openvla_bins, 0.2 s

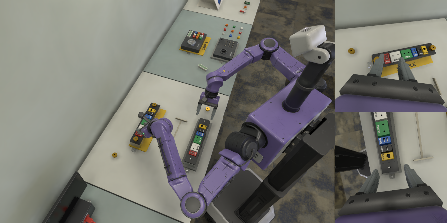R 202 18 1338, -15 83 54, -93 -30 21, 70. L -126 85 1247, -49 6 87, 69 -58 43, 40. Base. Camera 1178, 1 -59 -80

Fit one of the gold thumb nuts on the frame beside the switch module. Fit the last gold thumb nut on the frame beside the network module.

140 104 153 159 138 121 189 117 134 125 123 110 88 109 128 128 128
